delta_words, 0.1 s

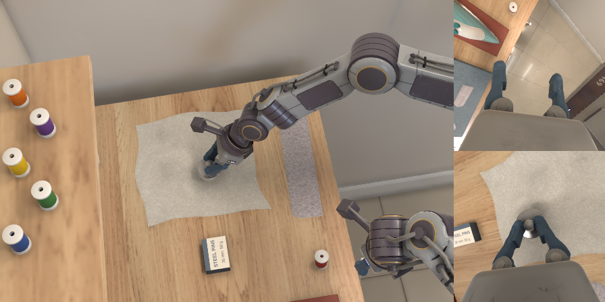R -128 1411 746, -56 83 -6, -10 0 99, 15. L 178 1172 442, 8 96 25, 88 -18 44, 72. Camera 1480, -6 88 48, 100 7 0

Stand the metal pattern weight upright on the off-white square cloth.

R left 13 down 23 away 24 cw 3 close 2
